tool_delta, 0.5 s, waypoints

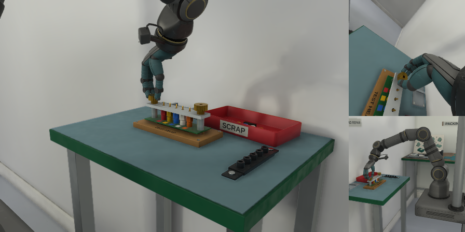R -45 132 649, 0 100 -1, -49 1 87, 18, tips 13 22 104, 20 53 105, 5 53 105. Base. Camera 206, 0 27 96, 100 0 0

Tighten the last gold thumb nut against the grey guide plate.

R501499500501500615485t503527490i498487495m499485494 B500500500
